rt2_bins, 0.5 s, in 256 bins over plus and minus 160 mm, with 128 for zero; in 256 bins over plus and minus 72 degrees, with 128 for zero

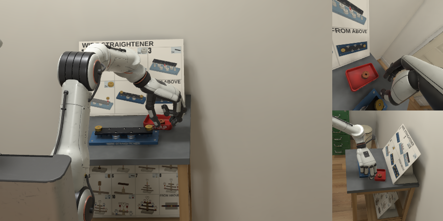R 711 -170 63, 1 1 -100, 40 -92 0, 36, tips 21 39 176, 34 97 178, 9 97 178, -14 57 94, -30 55 85. Camera -1057 -428 994, 89 13 -45, 12 -99 -4

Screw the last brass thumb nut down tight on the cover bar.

0 124 173 127 128 128 128 181 129 125 128 128 128 128 128 128 128 128 128 128 128 128 128
